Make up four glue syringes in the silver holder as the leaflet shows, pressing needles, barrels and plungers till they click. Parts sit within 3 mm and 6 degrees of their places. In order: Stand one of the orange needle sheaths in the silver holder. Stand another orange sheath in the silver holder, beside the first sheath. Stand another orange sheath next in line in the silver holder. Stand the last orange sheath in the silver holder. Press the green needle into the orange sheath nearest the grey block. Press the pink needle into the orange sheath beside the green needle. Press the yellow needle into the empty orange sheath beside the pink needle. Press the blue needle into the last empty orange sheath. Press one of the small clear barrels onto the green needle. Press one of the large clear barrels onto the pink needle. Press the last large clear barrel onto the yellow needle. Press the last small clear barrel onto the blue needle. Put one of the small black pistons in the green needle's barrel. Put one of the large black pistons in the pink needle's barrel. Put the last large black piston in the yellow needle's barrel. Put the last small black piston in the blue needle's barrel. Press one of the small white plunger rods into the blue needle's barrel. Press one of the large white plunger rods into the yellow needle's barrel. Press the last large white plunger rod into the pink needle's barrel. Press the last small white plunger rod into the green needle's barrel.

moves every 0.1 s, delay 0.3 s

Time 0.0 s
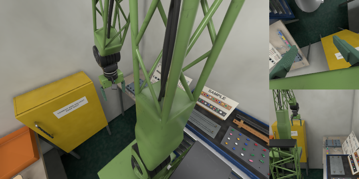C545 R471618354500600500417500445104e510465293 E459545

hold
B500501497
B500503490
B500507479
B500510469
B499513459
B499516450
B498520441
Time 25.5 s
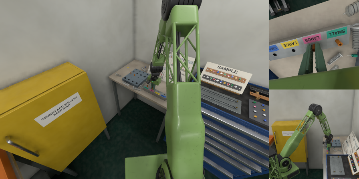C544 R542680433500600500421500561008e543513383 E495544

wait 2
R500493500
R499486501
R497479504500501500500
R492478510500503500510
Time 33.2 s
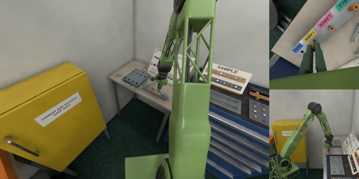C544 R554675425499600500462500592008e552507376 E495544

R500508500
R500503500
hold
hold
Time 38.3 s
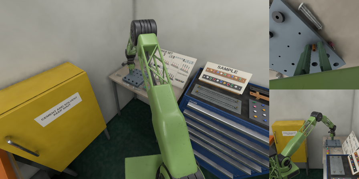C544 R489682496500600500463500593018e511547407 E495544

hold
hold
hold
hold
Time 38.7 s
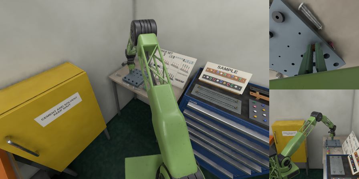C544 R489682496500600500463500593008e511547407 E495544

R500495500
R500489500
R500481500
R501478500
R504477496
R509480490
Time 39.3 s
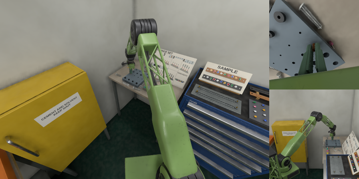C544 R489678496500600500463500593008e511545406 E495544

R520482479
R530483469
R537486462
R538489460
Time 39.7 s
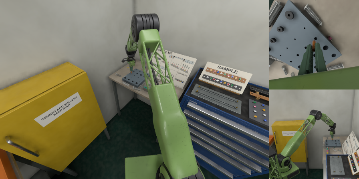C544 R492669493500600500463500593008e514536400 E495544

R540492459
R540494458499499499500
R540495458
R539496459
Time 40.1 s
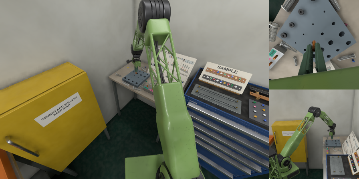C544 R510664475499600501463499593008e524522390 E495544

R540497459
R540498459
R540497459
R539498458
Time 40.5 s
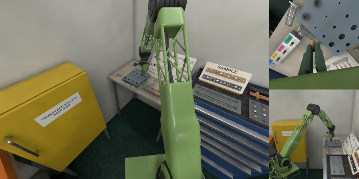C544 R524662459500600500462500592008e534511381 E495544

R539499458499500500500
R540500459
R540502459
R539505459
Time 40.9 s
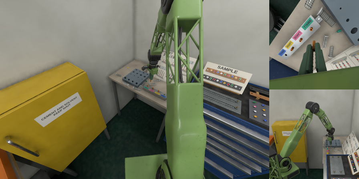C544 R541661441500600500462500592008e544503372 E495544

R536509462
R532512468
R522512478
R512510488
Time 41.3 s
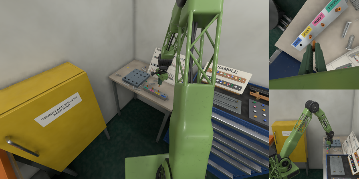C544 R558663424500600500462500592008e555499366 E495544

R504508495
R501506499
hold
hold
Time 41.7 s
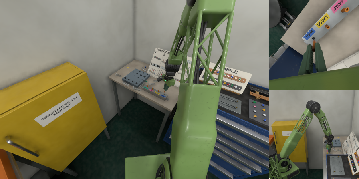C544 R566667415500600500462500592008e559500367 E495544

hold
R499506500
R499512500
R500514501
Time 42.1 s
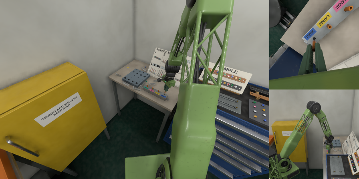C544 R566668415500600500462500592008e559500367 E495544

R500512500
R500513500
R500515500
R500515500
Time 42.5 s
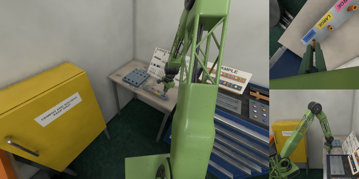C544 R566674415500600500462500592008e560504372 E495544

R500513500
R500509500
hold
hold
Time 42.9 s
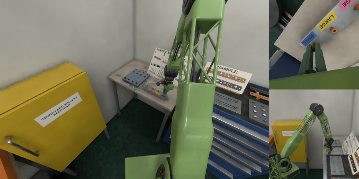C544 R566680415500600500462500592008e560508376 E495544

hold
R500500500500500500510
R500500500500500500509
hold
hold
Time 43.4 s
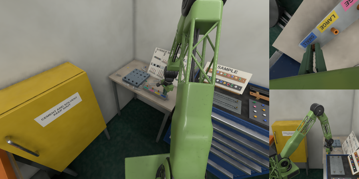C544 R566681415500600500462500592009e561508377 E495544

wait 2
R500494500
R499488501
R497480505501504500500
R493477512500509500512
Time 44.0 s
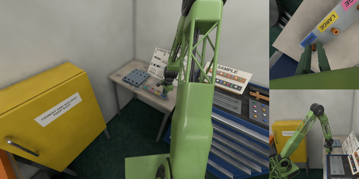C544 R566680415500600500462500592017e560508376 E495544

R486478523500517500500
R479484534500524500500
R475492540500528500500
R473497543500529500500
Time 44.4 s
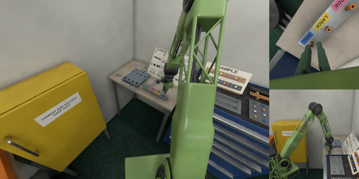C544 R564672419500600500471500596021e557503371 E495544

R472501544500530500500
R473503543500530501500
R473504543501530501500
R473505544501530500500
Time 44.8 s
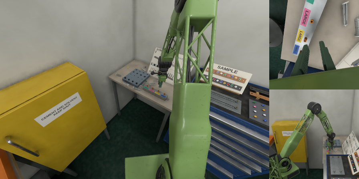C544 R552669439500600499517500598029e549507377 E495544

R473508543500530500500
R475511541500529500500
R478515536501526500500
R481518529501522500500
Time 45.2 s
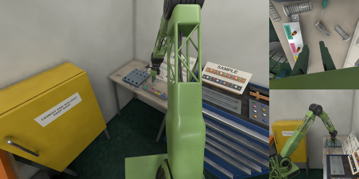C544 R542670455500600500554500584029e542516387 E495544

R489517518501515500500
R494514509501507500500
R498508503
R500505501500501500500
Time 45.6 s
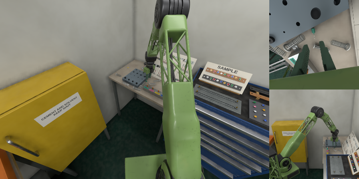C544 R533678469500600500581500558029e537526395 E495544

hold
hold
hold
R500506500500500500488
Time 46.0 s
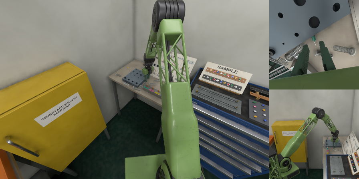C544 R532680470500600500583500556029e536528397 E495544

R500512500
R500518500
R500518500
R500517500
R500513500
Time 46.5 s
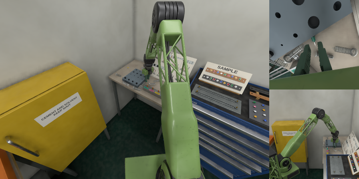C544 R532684470500600500583500556017e536530399 E495544

R500507500
R500504500
R500502500
hold
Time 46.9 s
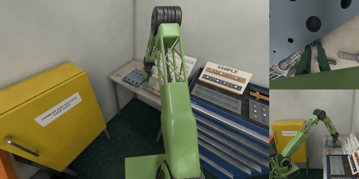C544 R532690470500600500583500556017e536534402 E495544

R500500500500500500483
R500500500
hold
hold
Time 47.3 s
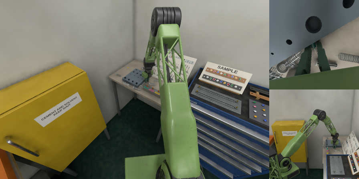C544 R532691470500600500583500556016e536534402 E495544

hold
hold
R500498500
R501493499
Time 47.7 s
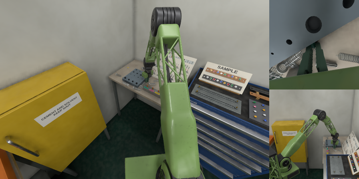C544 R532691470500600500583500556010e536534402 E495544

R503485495
R508478488
R516479474
R524486461
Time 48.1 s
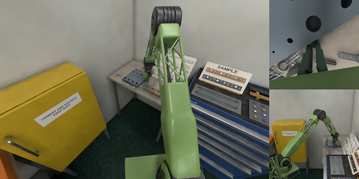C544 R533688469500600500583500556010e537532400 E495544

R526500458
R523512463
R514520476
R507519488500500500500
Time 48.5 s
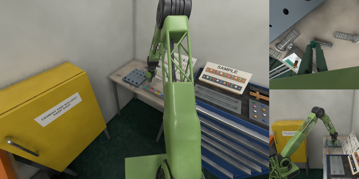C544 R541682456500600501583500556010e542522392 E495544

R503515496
R501509499
hold
hold
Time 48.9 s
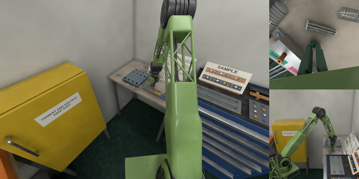C544 R545690449500600500583500556010e545524394 E495544

hold
R500500500500500500510
R500500500500500500509
hold
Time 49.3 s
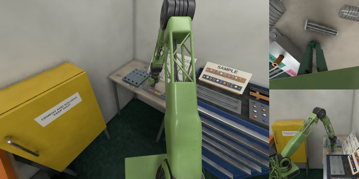C544 R545690449500600501583500556010e545525395 E495544

hold
hold
hold
hold
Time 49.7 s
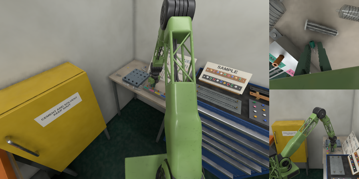C544 R545690449500600501583500556019e545525395 E495544

R500494500
R500488500
R499481501498500499500
R498477503495500497510
R497478505492499494500
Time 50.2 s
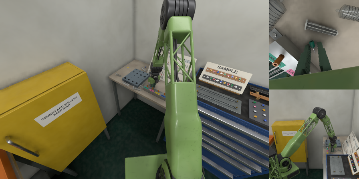C544 R545688449500600501583500556019e545523393 E495544

R497482505490500493500
R497491504492500494500
R498499502495500497500
R499504501
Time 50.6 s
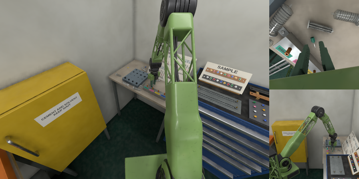C544 R545680450506600492582500557029e542521391 E495544

R500505501
hold
hold
hold
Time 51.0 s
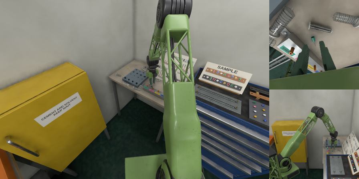C544 R544680451509599486582500557029e540523393 E495544

R500506499499500499488
R499512499
R498517500
R499518500
R499517500
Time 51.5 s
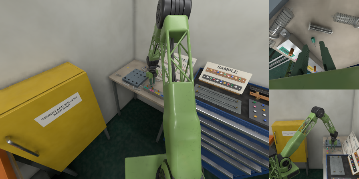C544 R544682451510598485582500557017e540525394 E495544

R500513500
R500507500
R500505500
hold
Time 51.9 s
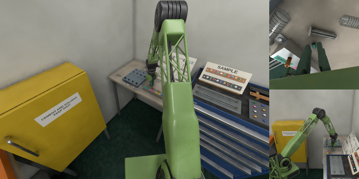C544 R543688451510598485582500557017e539529398 E495544

hold
R500500500499500499483
hold
R500500500500500500500
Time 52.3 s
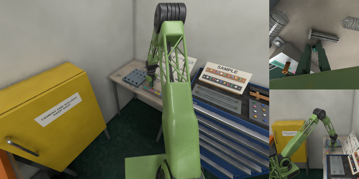C544 R543690451510598485582500557017e539530399 E495544

hold
hold
hold
hold
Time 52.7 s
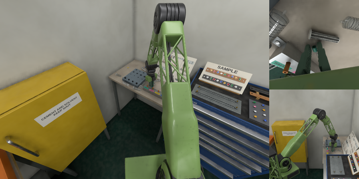C544 R543690451511598484582500557016e539530399 E495544

hold
hold
hold
R500495500
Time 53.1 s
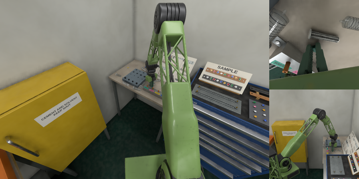C544 R543690451511598484582500557010e539530399 E495544

R500490500
R500486500499495499500
R500485500498489499500
R500487499496481498500
R500490499494474496500
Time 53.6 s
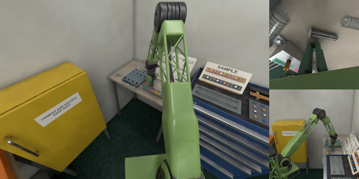C544 R543687451511598484581500559010e539528397 E495544

R499493499493470495500
R499493499493469495500
R500493498492470495500
R500494499490470495500
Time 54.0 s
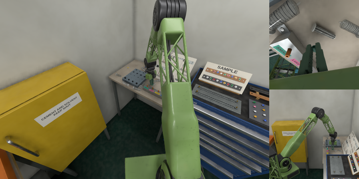C544 R543682451520596483560502580010e534526395 E495544

R500493499490470495500
R500492499490471494500
R499492499489471494500
R500493499488471494500
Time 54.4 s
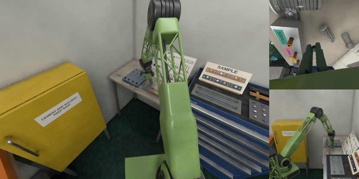C544 R543679450536592483514512598010e528526395 E495544

R499493499487471493500
R499493499487472492500
R499493499486473492500
R499492499485473492500
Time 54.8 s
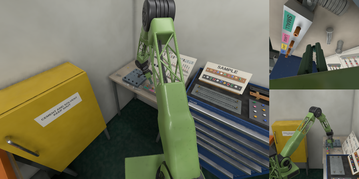C544 R543676450550585487474530592010e522526394 E495544

R499492499485473492500
R498493499485474491500
R498493498484475491500
R498493499483475490500
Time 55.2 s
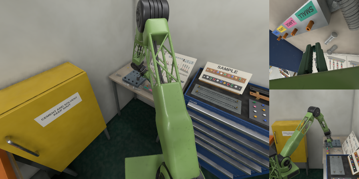C544 R543673449562578491448549570010e516527393 E495544

R498492499483475490500
R498493499483476489500
R498493499482476489500
R497493499481477488500
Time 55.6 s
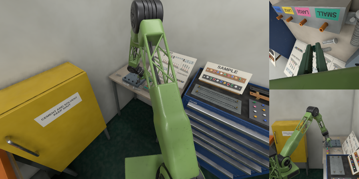C544 R542669449575566501436572527010e509527392 E495544

R498492499481477488500
R497493499482478487500
R497493498482478486500
R497493499481479486500
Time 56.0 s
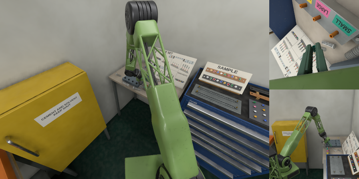C544 R541666448583554512447584484010e504528391 E495544

R497492499480480486500
R496493499480480485500
R496493499481480484500
R497493499481480484500
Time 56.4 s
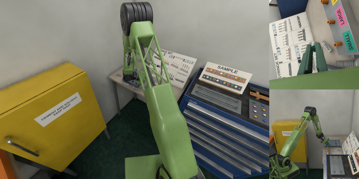C544 R540663448587544524471583452010e499529390 E495544

R497493499481481483500
R496494498481482482500
R495494498481482482500
R495494498481482482500
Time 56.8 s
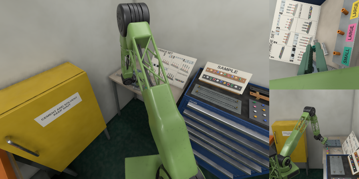C544 R538660447586533539507567426010e496530390 E495544

R495496498481482481500
R494499498482483481500
R494501498484485482500
R495504498486487484500
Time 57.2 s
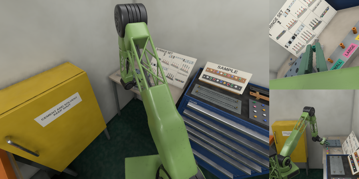C544 R536658447581524553543537418010e494530389 E495544

R497507499490491489500
R499508500495495494500
R500507500498498498500
R500505500
